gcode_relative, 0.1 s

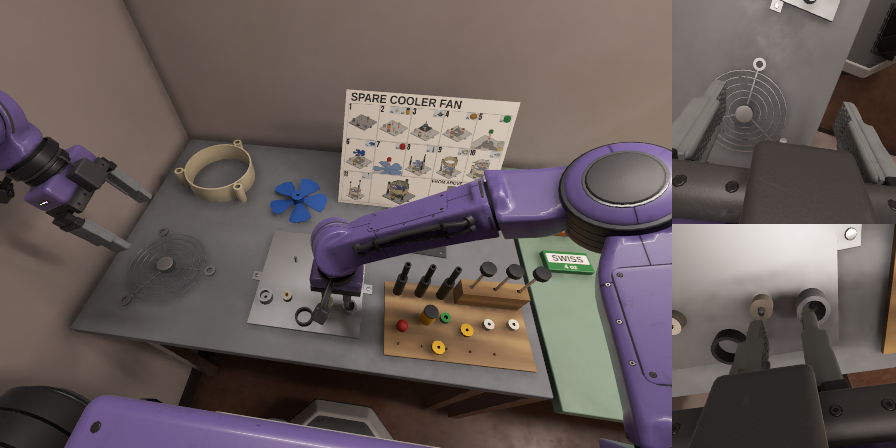R 376 43 64, 1 0 -100, 0 -100 0, 31. L 382 397 273, 6 -37 -93, -99 -17 1, 94. Base. Head 8 54. Camera 123 12 682, 58 8 -81, 13 -99 0

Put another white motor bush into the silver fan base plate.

T1 G91 G1 X-6.3 Y-23.8 Z3.4 A0.1 B-0.2 C0.0 S35.9
